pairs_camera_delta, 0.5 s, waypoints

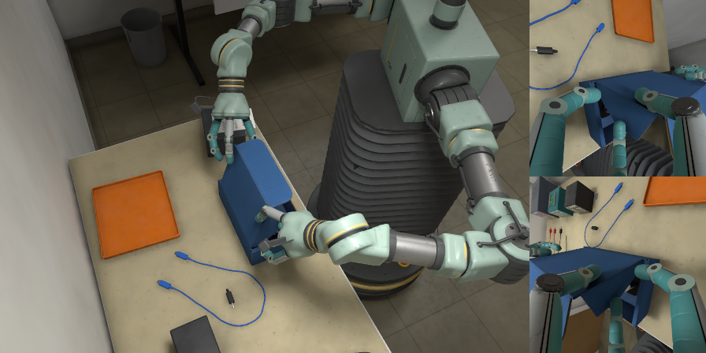R -80 -48 1048, -2 99 16, 2 -16 99, 52, tips 0 -34 147, 29 17 147, -31 15 147. L 11 115 930, -54 4 84, -54 -78 -31, 52, tips 0 34 147, 29 -17 147, -32 -15 147. Base. Camera 978, 1 -58 -81

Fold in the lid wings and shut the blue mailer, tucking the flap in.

R: position x=+36 y=+17 z=+44 rotation rx=-0.1 ry=+0.2 rz=-0.1 grip=-1 thumb thumb_x=+0 thumb_y=+0 thumb_z=+0 index index_x=+0 index_y=+0 index_z=+0 middle middle_x=+0 middle_y=-1 middle_z=+0 | L: position x=+35 y=+9 z=+43 rotation rx=+0.2 ry=+0.0 rz=-1.7 grip=+10 thumb thumb_x=+0 thumb_y=+8 thumb_z=+0 index index_x=+7 index_y=-4 index_z=+0 middle middle_x=-6 middle_y=-4 middle_z=+0 | base forward=+0 left=+0 turn_left=+0.0
